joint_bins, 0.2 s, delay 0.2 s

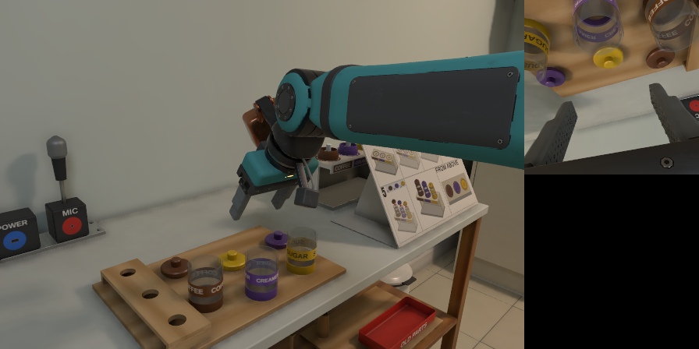R joints 29 -26 123 6 50 -11, 467 -209 989, 52 -20 -83, 36 93 -1, 74. Camera 114 316 1249, 52 -79 -31, -83 -56 2

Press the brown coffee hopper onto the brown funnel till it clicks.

114 125 132 121 126 141 171
